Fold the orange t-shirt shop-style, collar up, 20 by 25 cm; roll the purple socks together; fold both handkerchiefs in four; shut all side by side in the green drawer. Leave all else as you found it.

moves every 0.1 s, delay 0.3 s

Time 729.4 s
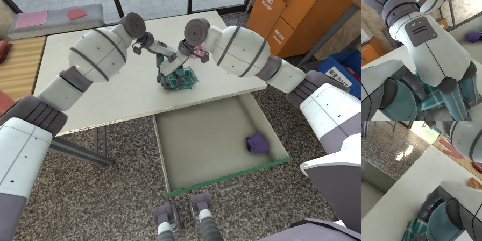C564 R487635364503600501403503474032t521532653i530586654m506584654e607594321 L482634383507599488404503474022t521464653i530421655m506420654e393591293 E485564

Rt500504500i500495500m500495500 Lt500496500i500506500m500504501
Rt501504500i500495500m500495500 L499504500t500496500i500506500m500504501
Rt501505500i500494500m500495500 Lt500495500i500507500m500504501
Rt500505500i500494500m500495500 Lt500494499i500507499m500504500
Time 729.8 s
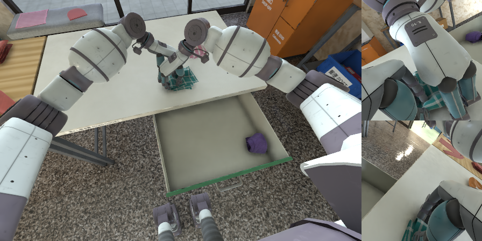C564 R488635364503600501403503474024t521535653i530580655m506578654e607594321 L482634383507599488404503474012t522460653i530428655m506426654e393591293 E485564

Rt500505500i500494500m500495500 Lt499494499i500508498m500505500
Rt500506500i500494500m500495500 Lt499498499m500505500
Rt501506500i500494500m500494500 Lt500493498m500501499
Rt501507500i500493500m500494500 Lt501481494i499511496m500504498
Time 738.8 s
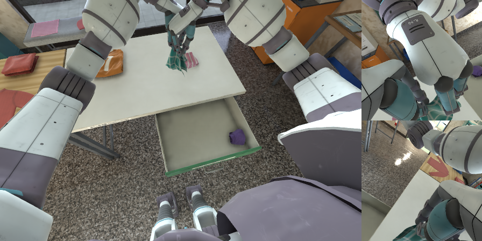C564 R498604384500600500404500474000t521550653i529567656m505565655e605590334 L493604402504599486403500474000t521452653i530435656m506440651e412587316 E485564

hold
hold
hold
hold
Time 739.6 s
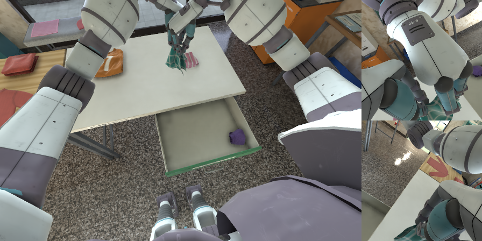C564 R498603385500600500404500474000t521550653i529567656m505565655e605590334 L493603403503599486403500474000t521452653i530435656m506440651e412586316 E485564

hold
hold
hold
hold
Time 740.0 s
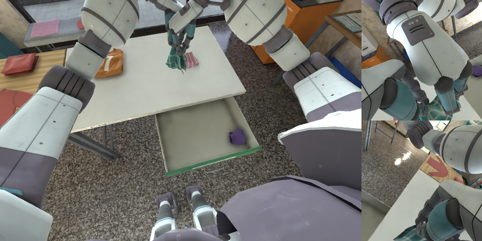C564 R498603385500600500404500474000t521550653i529567656m505565655e605590334 L493603403503599486403500474000t521452653i530435656m506440651e412586316 E485564

hold
hold
hold
hold
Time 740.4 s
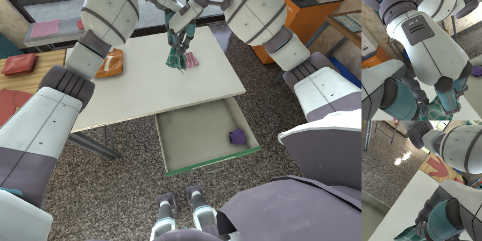C564 R498603385500600500404500474000t521550653i529567656m505565655e605589334 L493603403503599486403500474000t521452653i530435656m506440651e412586317 E485564

hold
Lt503477490i498517493m500498500
Lt501501498i499495499m500484503
Lt501522500i500478500m500470503
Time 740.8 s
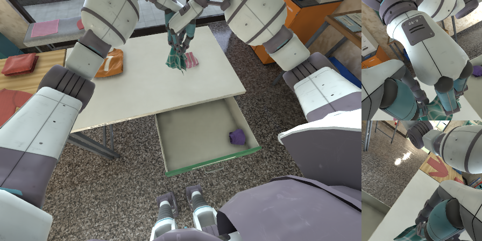C564 R498603385500600500404500474000t521550653i529567656m505565655e605589334 L493603403503599486403500474000t521452653i530435656m506440651e412586316 E485564

Lt501527501i501475500
Lt500525501i500480499m500483500
Lt500511500i500489499m500492500
Lt500503500
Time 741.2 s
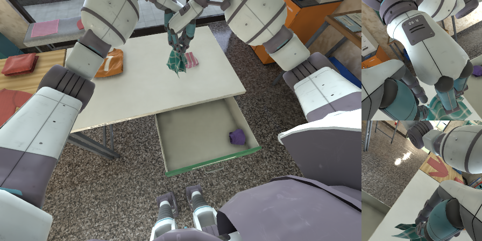C564 R498603385500600500404500474000t522550653i529567656m505563654e605589334 L493603403503599486404500474019t522461652i530423655m506419654e412586316 E485564

hold
hold
hold
hold
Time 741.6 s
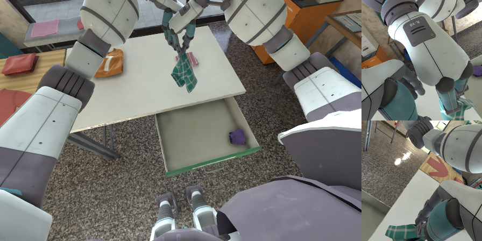C564 R498603385500600500403500474000t522550653i529567656m505563654e605590334 L493602403503599487403500474051t521478653i530407655m506407654e412586317 E485564

hold
hold
hold
L495497502
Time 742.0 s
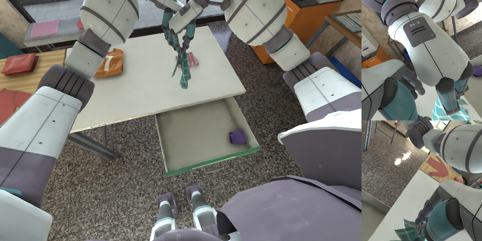C564 R498603385500600500403500474000t522550653i529567656m505563654e605590334 L493602403503599487403500474051t521478653i530407655m506406654e412586317 E485564

L489494505
L481492505501500500500
L476493504502500500500
L473497497504500501500
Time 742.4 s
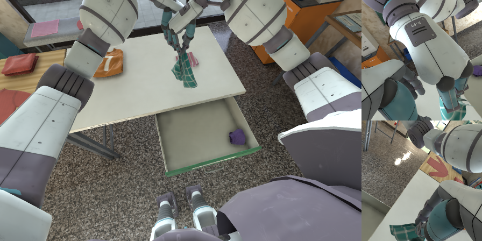C564 R498603384500600500403500474000t522550653i529566656m505563654e605590334 L491601403503599487403500474051t521478653i530407655m506406654e411585317 E485564

L472503489507500502500
L473508484509500502500
L473508482509500502500
L474508481509500503500
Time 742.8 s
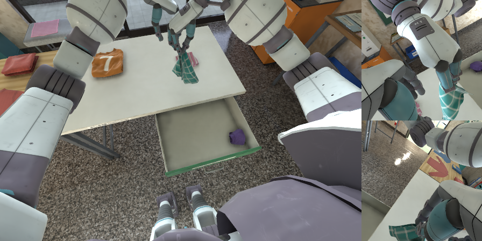C564 R498603385500600500403500474000t522550653i529566656m505563654e605590334 L481599404502600492403500474051t521478653i530407655m506406654e406584315 E485564

L475510482509500503500
L478512479510500503500
L481513476511500503500
L488514473512500503500
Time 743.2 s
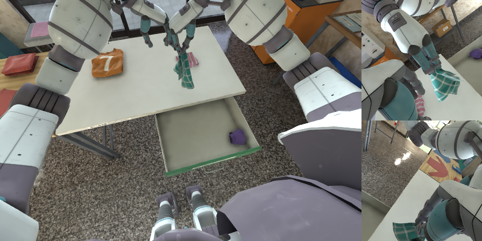C564 R498603385500600500403500474000t522550653i529566656m505563654e605590334 L470603397498600506404500474051t521478653i530407655m506406654e393591305 E485564

L495515472514500503500
L502516471514501504500
L507517471514501504500
L509517472514500504500
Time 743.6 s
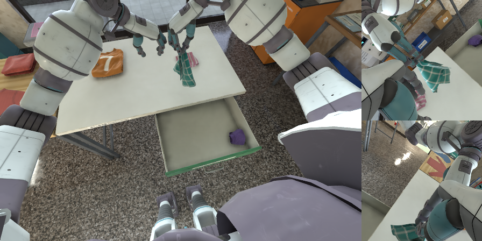C564 R498603385500600500403500474000t522550653i529566656m505563654e605590334 L463608387494597524404500473051t521478653i530407655m506406654e381599291 E485564

L510517471514500504500
L510516471515500504500
L510517471515500503500
L509516473513500503500
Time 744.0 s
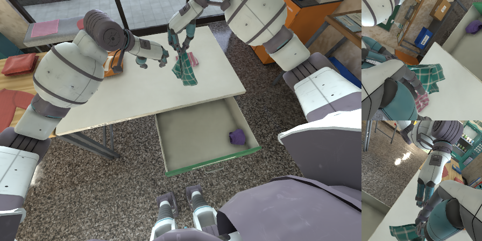C564 R498603385500600500403500474000t522550653i529566656m505563654e605590334 L465615375488589544404500474051t521478653i530407655m506406654e374607276 E485564

L508515476512500503500
L507512480510500503500
L506509485508500502500
L503505492
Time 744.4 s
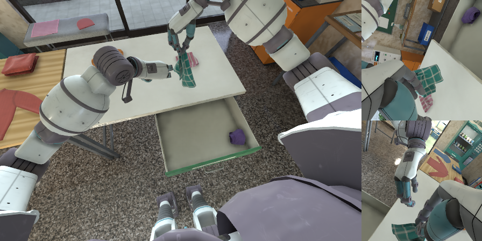C564 R498603385500600500403500474000t522550653i529566656m505563654e605590334 L469621364483577561404500473051t521478653i530407655m506406654e371615262 E485564

L501503497501501501500
hold
L500500500500500500500
hold
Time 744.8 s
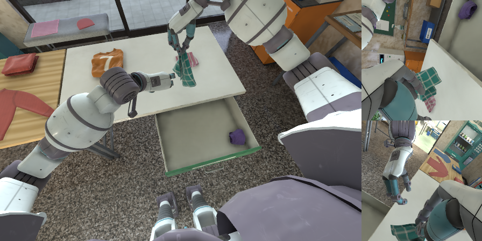C564 R498603385500600500403500474000t522550653i529566656m505563654e605590334 L471625359481571568404500473051t521478653i530407655m506406654e371620253 E485564

hold
hold
hold
hold
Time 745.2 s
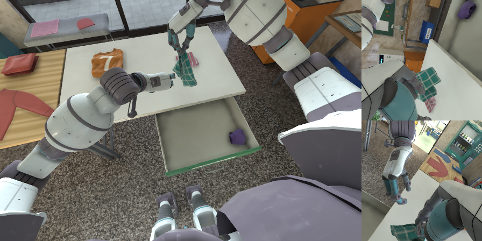C564 R498603385500600500403500474000t522550653i529566656m505563654e605590334 L471625359482570569403500474051t521478653i530407655m506406654e371620253 E485564

hold
hold
hold
hold
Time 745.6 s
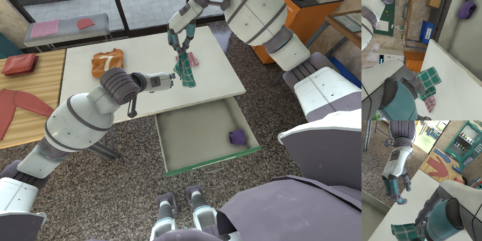C564 R498603385500600500403500474000t522550653i529566656m505563654e605590334 L471625359482570568403500474051t521478653i530407655m506406654e371620253 E485564

hold
hold
hold
hold
hold
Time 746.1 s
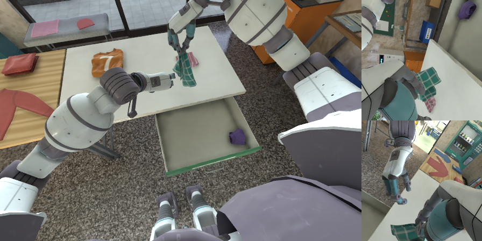C564 R498603385500600500403500474000t522550653i529566656m505563654e605590334 L471624359482570568403500474051t521478653i530407655m506406654e371620253 E485564

L506498499502500501500t500498500i500501500m500501500
L512496498505500501500t500494500i500505500m500504500
L518494497507500502500
L521492496508500502500t500495500i500505500m500504500
L524491495509500502500t500501500i500501500m500501500
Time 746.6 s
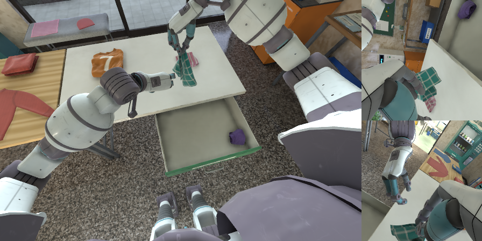C564 R498603385500600500403500474000t522550653i529566656m505563654e605590334 L472624359481570569403500474050t521478653i530407655m506407654e372621253 E485564

L525491495509500503500t500494499i500505499m500502500
L525492498509500503500t499500500i500501500m500501500
L525494500509500502500t500499500i500501500
L524498505507500502500t501491498i500506499m500503499
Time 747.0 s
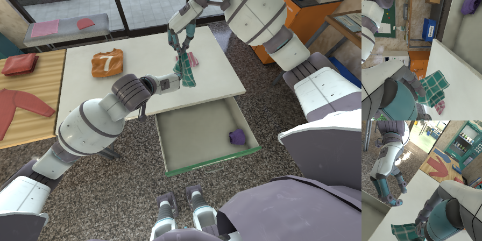C564 R498603385500600500403500474000t522550653i529566656m505563654e605589334 L480621358480561577403500474040t522472653i530412655m506411654e379626254 E485564

L523502509505500501500t500500501i500499500m500501500
L520504513504500501500t500498500i500501500
L518506512t499505501i500496501m500500501
L514505510t500502500
